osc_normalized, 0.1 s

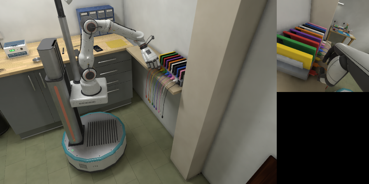R 623 27 937, 33 3 -94, 22 -97 4, 10, tips 24 44 155, 25 89 157, 9 62 105, -14 57 94, -30 55 84. Base. Camera 241 -1273 1728, 13 78 -61, 98 -18 -1

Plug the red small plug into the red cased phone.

[-0.043, 0.018, 0.057, 0.001, 0.008, 0.000, 0.85, 0.000, 0.000, 0.000, 0.000, 0.000, 0.000, 0.000, 0.000, 0.000, 0.000, 0.000, 0.000, 0.000, 0.000, 0.000, 0.000, 0.000, 0.000]
